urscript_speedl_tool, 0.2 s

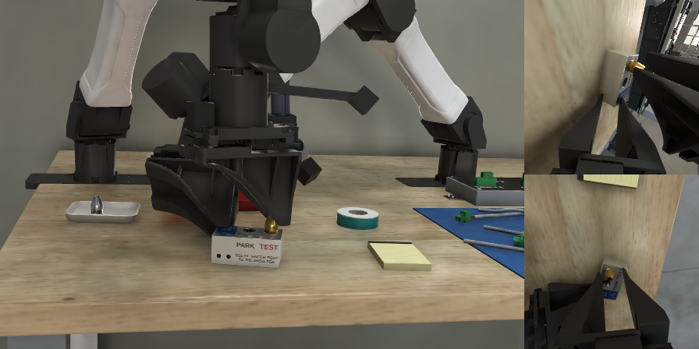R 25 173 672, 4 100 -3, 37 -4 -93, 31. L -30 201 693, -5 53 -85, -6 -85 -53, 25. Camera 226, 1 20 98, 100 -5 0

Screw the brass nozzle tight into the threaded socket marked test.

speedl(in_tool([-0.001, -0.005, -0.014, 0.05, 0.00, -1.90]), a=5) # right
rq_move(149) # right
speedl(in_tool([0.000, 0.000, 0.000, 0.00, 0.00, 0.00]), a=5) # left
rq_move(173) # left
